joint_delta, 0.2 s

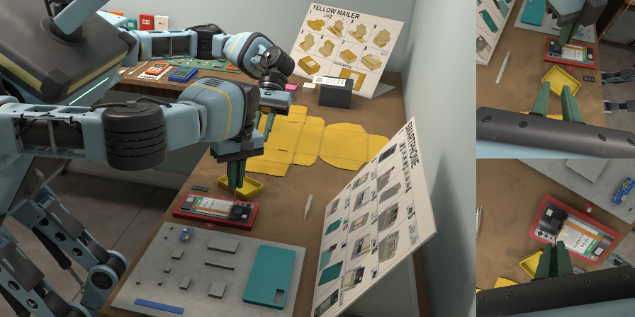R joints 128 8 -98 85 -83 84 -54, 510 18 79, 0 0 -100, -77 -64 0, 8. L joints 113 55 -80 97 -56 67 -59, 529 180 127, -4 -72 -70, -100 6 0, 20. Torso joints 348. Base. Camera 728 -940 676, -19 86 -48, 97 24 4

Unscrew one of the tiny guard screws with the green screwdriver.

R504500494499505494795492 B500500500
